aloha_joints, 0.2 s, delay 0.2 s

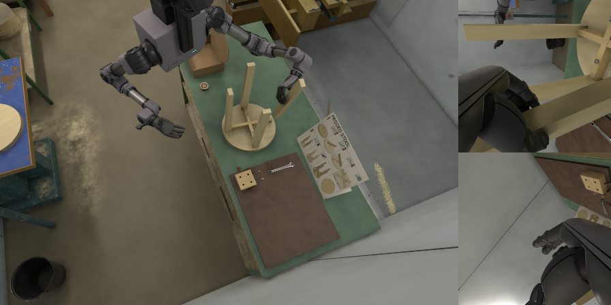R joints -50 15 135 0 26 -172, 310 -285 1244, 53 17 83, 81 18 -56, 96, tips 15 -12 123, 26 105 124, 5 106 125, -16 106 122, -40 102 103. L joints 27 40 100 95 -91 -115, 557 302 1188, 67 -39 -63, 52 85 4, 26, tips 15 -28 124, 23 -70 124, 5 -69 125, -13 -67 122, -32 -65 109. Torso joints 609. Base. Camera 929 -545 2409, -26 30 -92, 67 74 5
[0.476, 0.690, 1.744, 1.664, -1.595, -2.009, 0.27, 0.015, -0.028, 0.124, 0.023, -0.070, 0.124, 0.005, -0.069, 0.125, -0.013, -0.067, 0.122, -0.032, -0.065, 0.109, -0.871, 0.266, 2.349, 0.001, 0.445, -3.007, 1.00, 0.015, -0.012, 0.123, 0.026, 0.105, 0.124, 0.005, 0.106, 0.125, -0.016, 0.106, 0.122, -0.040, 0.102, 0.103, 0.609, 0.000, 0.000, 0.000]

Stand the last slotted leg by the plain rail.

[0.363, 0.666, 1.756, 1.593, -1.565, -2.067, 0.11, 0.018, -0.061, 0.110, 0.022, -0.054, 0.120, 0.005, -0.057, 0.121, -0.012, -0.061, 0.120, -0.032, -0.065, 0.109, -0.869, 0.262, 2.347, -0.006, 0.445, -3.001, 1.00, 0.015, -0.012, 0.123, 0.026, 0.105, 0.124, 0.005, 0.106, 0.125, -0.016, 0.106, 0.122, -0.040, 0.102, 0.103, 0.609, 0.000, 0.000, 0.000]
